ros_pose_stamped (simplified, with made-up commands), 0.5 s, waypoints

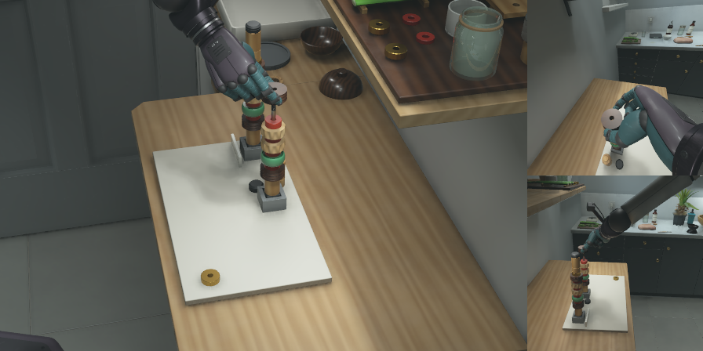R 645 144 261, 60 23 -77, 36 -93 0, 24, tips 15 19 124, 16 70 125, 7 45 63, -10 43 56, -22 41 51. Base. Camera 815 -1091 1061, -12 78 -62, 99 15 1
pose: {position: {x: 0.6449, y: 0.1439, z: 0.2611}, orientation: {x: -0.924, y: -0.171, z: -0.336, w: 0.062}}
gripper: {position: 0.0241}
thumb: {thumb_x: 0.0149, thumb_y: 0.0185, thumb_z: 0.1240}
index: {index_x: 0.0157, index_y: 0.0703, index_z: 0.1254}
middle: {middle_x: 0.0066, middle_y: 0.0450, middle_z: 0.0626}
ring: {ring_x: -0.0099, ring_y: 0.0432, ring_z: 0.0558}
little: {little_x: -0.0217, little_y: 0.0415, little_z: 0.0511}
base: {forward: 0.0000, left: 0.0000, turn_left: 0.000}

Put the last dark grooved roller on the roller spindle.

pose: {position: {x: 0.6446, y: 0.1437, z: 0.2562}, orientation: {x: -0.924, y: -0.171, z: -0.336, w: 0.062}}
gripper: {position: 0.0085}
thumb: {thumb_x: 0.0160, thumb_y: 0.0338, thumb_z: 0.1211}
index: {index_x: 0.0174, index_y: 0.0551, index_z: 0.1219}
middle: {middle_x: 0.0067, middle_y: 0.0450, middle_z: 0.0625}
ring: {ring_x: -0.0101, ring_y: 0.0435, ring_z: 0.0556}
little: {little_x: -0.0210, little_y: 0.0406, little_z: 0.0518}
